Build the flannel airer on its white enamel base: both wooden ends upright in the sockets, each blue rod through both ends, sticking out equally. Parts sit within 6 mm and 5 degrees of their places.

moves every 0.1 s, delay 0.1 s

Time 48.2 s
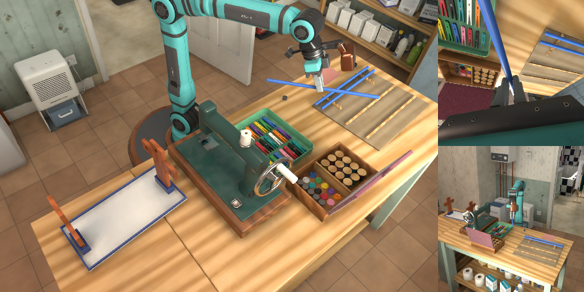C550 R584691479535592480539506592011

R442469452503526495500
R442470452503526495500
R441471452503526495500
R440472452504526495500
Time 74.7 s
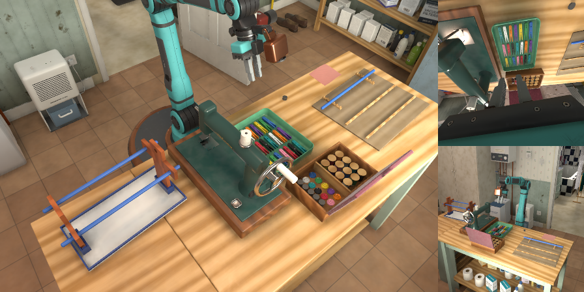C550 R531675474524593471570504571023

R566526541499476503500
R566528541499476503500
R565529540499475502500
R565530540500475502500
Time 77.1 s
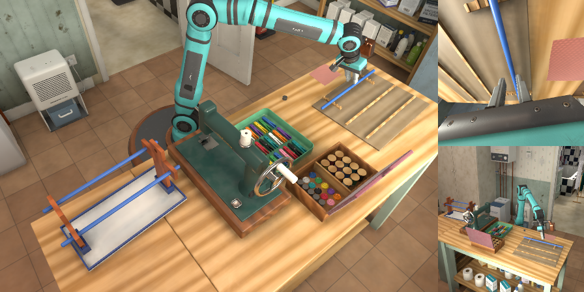C550 R639730538534594508435518574023

hold
hold
R498498498
hold
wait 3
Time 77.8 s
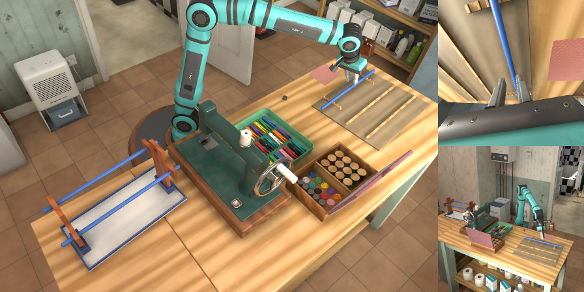C550 R639730538534594508435517574023

R499505499
R499511498
R499519498
R499523498
R499522499
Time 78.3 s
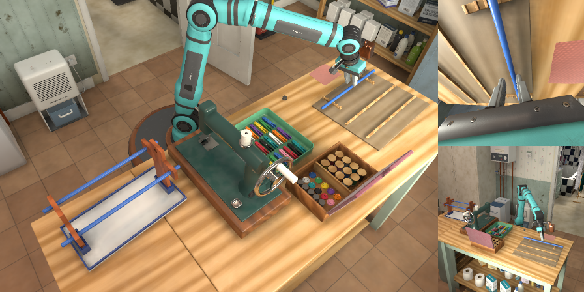C550 R639734537534594508435517574023

R499518499
hold
R499504500
hold
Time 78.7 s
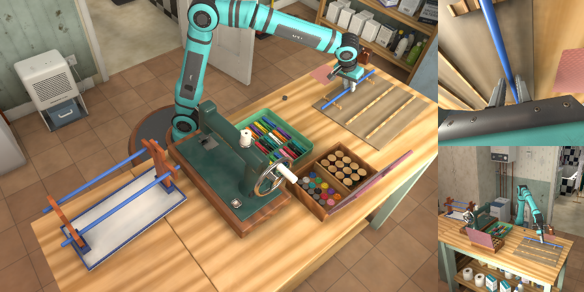C550 R639740537534594508435518574023

R499499500500500500478
hold
hold
hold
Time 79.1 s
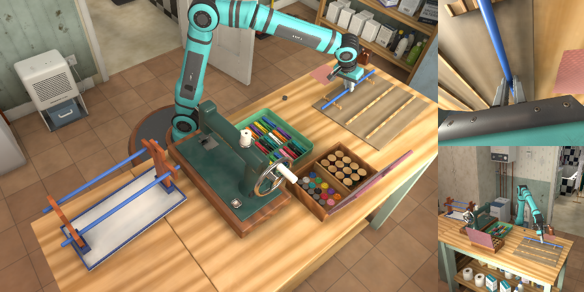C550 R639741537534594508435517574011

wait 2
R498490500
R497481499
R490469494501504500500
R481462488501509500500
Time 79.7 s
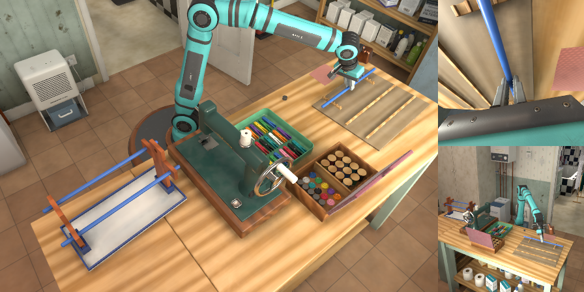C550 R639738537534594508435517574011

R467456480502517500500
R456454474502522500500
R448455469503525500500
R445457467503526500500
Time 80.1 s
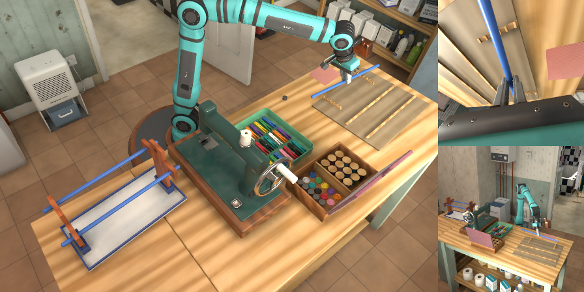C550 R628723530535594503451515586011

R444458465503527500500
R443459465503527500500
R442460464503527500500
R441462464503526499500
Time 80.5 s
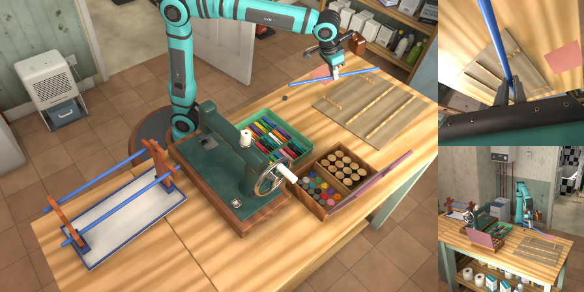C550 R609710518535594496480511597011

R441463463503526499500
R441464463503526499500
R440465463503526498500
R440466462503526498500
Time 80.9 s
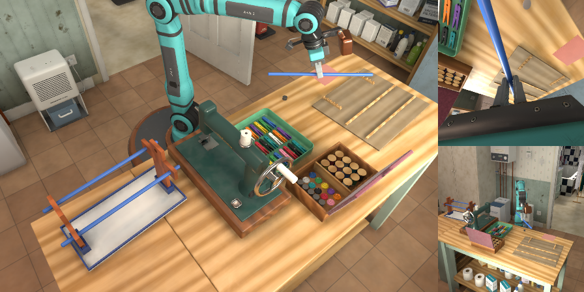C550 R590697506534593490511507599011

R439467462502526498500
R439468461503526498500
R438470461503525498500
R438471460503525498500
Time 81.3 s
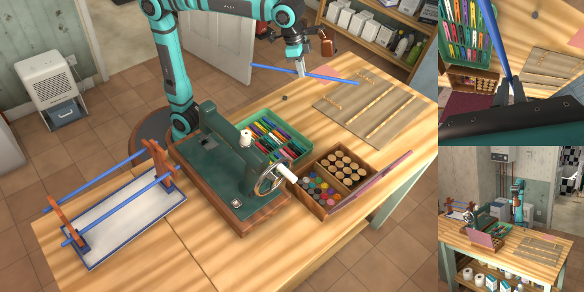C550 R569687493533593483540502592011

R438473460503525498500
R438474459503526497500
R437477459503526497500
R436478458503525497500
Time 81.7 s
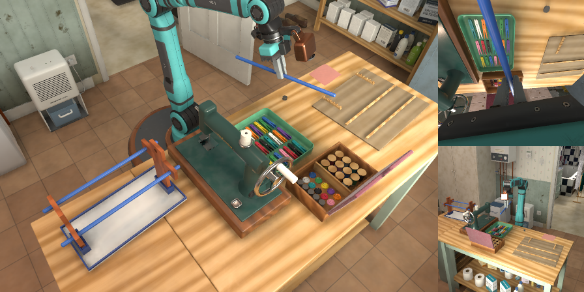C550 R549678479531593478565496576011

R436480458503525497500
R436481457503525497500
R436484457504526497500
R436486457504526497500
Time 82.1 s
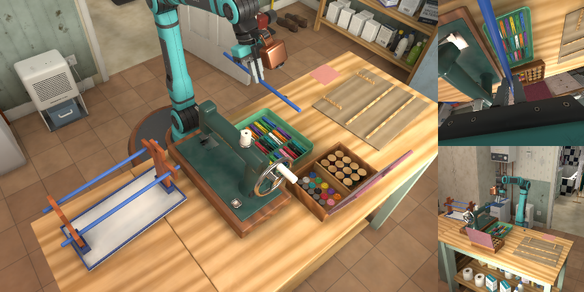C550 R527671465528592474584490553011

R436488456504526497500
R435490456503526497500
R435493455503526497500
R435496454504526497500
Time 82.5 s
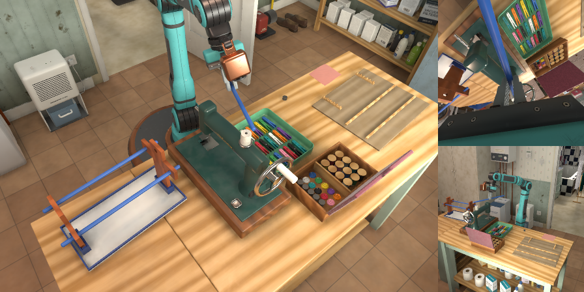C550 R506667450524593470595484525011

R435499454504526497500
R435501454504526497500
R436505454503527498500
R436507454503527498500
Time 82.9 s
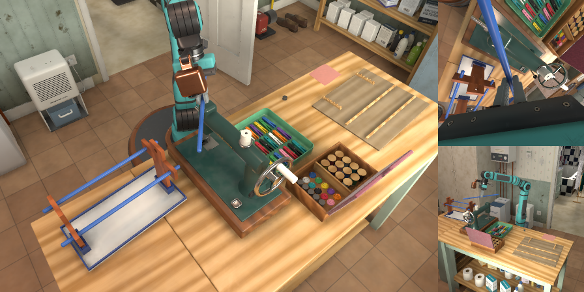C550 R485667435519593469598479494011

R437511453503527498500
R437514453503527497500
R439518454503526497500
R440522455503526498500
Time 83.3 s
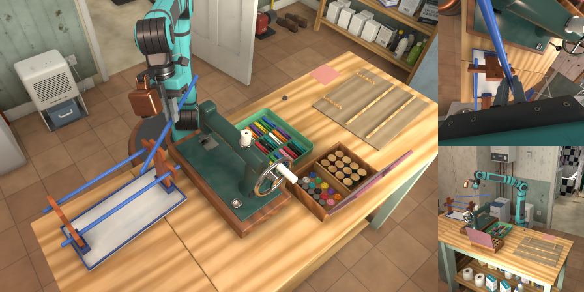C550 R464671419512594468590476463011

R442526455503526498500
R444529457503526498500
R451530462502523499500
R459529468502518499500
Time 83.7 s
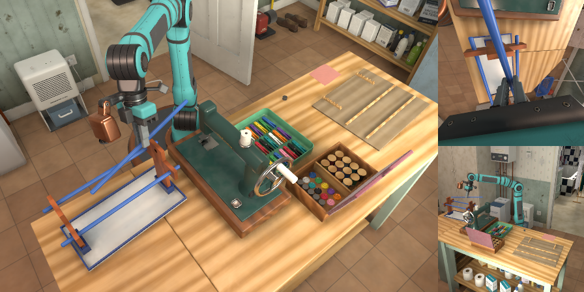C550 R444680404505595469574476437011

R472524477501513500500
R481518485501508500500
R490511493
hold
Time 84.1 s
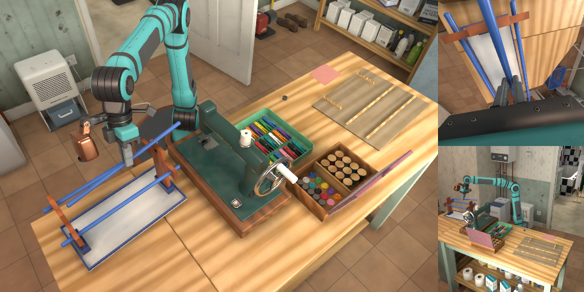C550 R435688396501596470564476426011

hold
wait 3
R500498502
R501498503
hold
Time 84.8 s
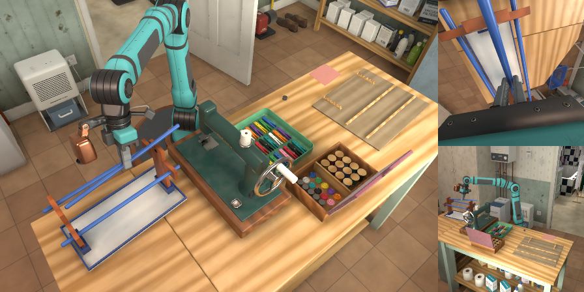C550 R434689396501596470563476426011

hold
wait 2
R496501500499500500500
R493502498498500501500
R489503495
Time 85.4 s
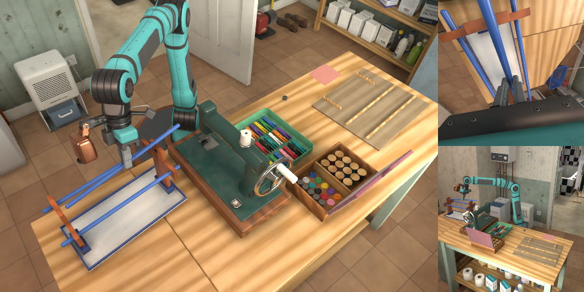C550 R434689396501595470563476426011

R487502492
R485502489
R482502485
R475503478
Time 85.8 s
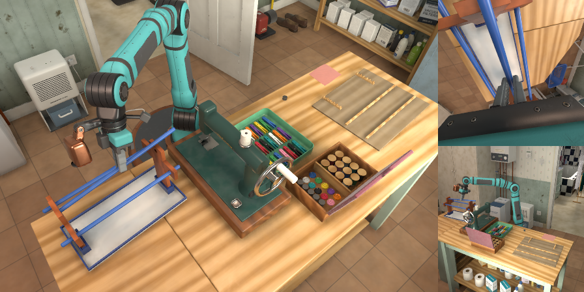C550 R430691394500595469563476426011

R467504472
R464504470499500501500
R466505472498500502500
R477506481496500504500
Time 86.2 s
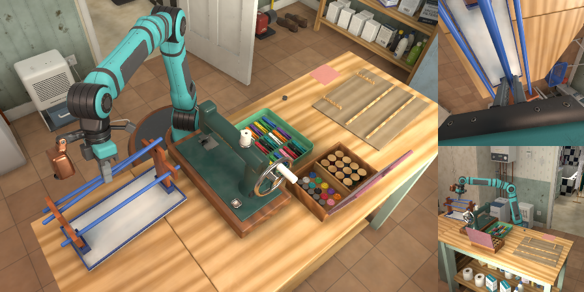C550 R421692385500595469563476427011

R488507491494500506500
R498506499494500506500
R502503504495501505500
R504502506
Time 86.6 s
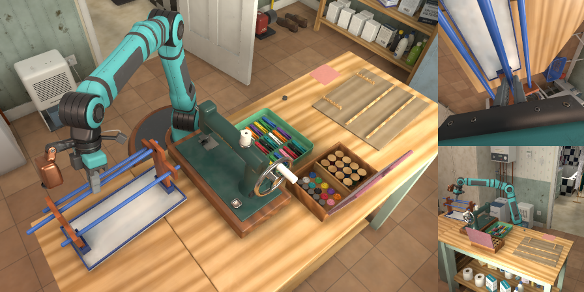C550 R415695379495593464565476428011

R506500508
R508499509
R509498510
R511499511
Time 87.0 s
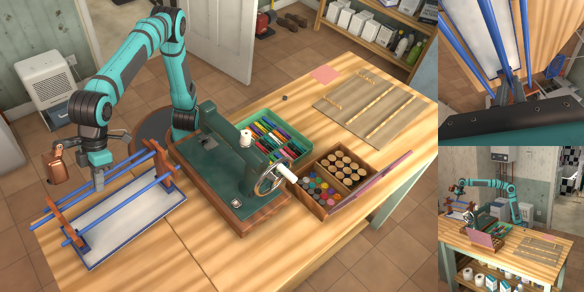C550 R417696381493592462565476428011

R512499513
R514499515
R514498515
R513500513
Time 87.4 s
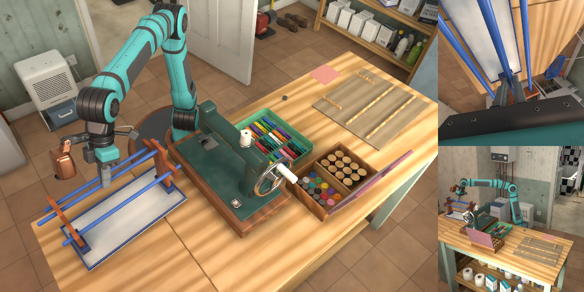C550 R421696385492592462565476428011

R511500511
R505499506
R500499502
R497499499
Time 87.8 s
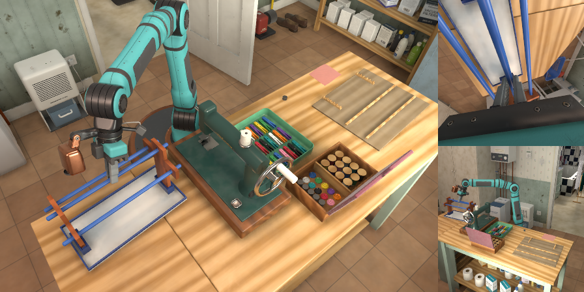C550 R425696388493592462565476428011

hold
hold
hold
R500499502500500500518
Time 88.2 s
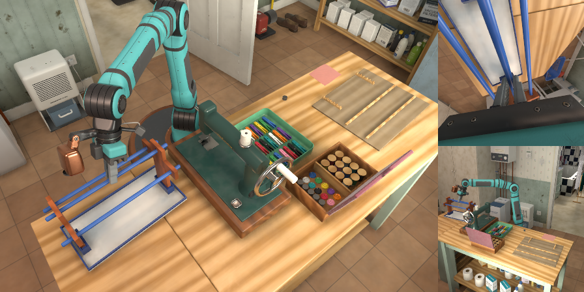C550 R424696388493592462565476428011

hold
hold
hold
R500497502
R500491504
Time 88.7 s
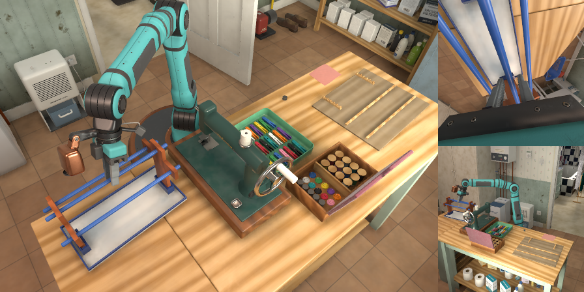C550 R424696388493592462565476428029

R500484508
R498473514
R493464521501500500540
R483457528502500501540
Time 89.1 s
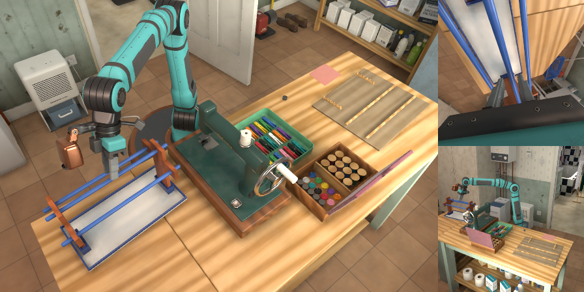C550 R424691390493592462565476428029

R474456534504500502538
R470459534504501502500
R471466531
R477475524502501501500
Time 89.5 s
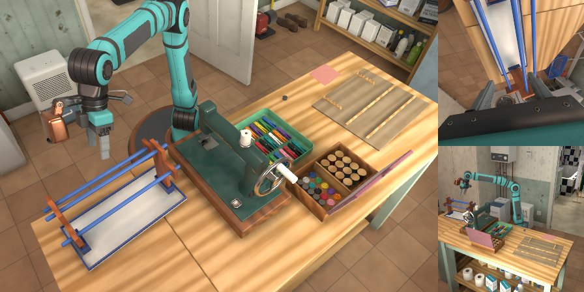C550 R416677401491594466565480427070

R483483518
R490490510
hold
hold
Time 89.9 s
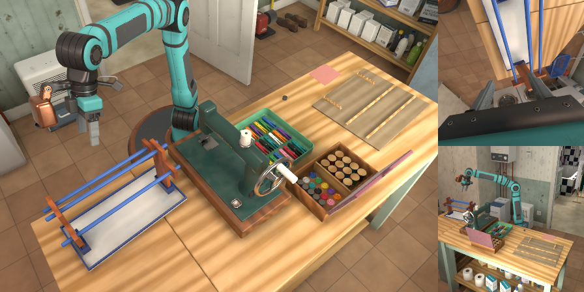C550 R411671406490594467564481426070

hold
R500499502
hold
hold
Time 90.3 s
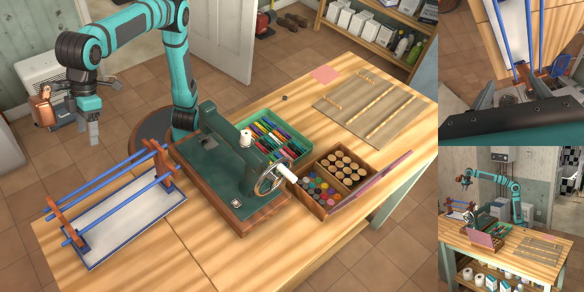C550 R410671406490594467564481426070

hold
hold
hold
hold
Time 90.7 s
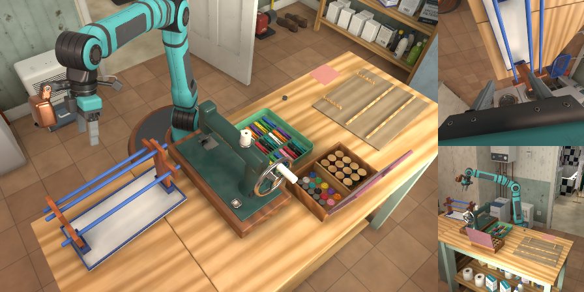C550 R410671406490594467564481426070

done
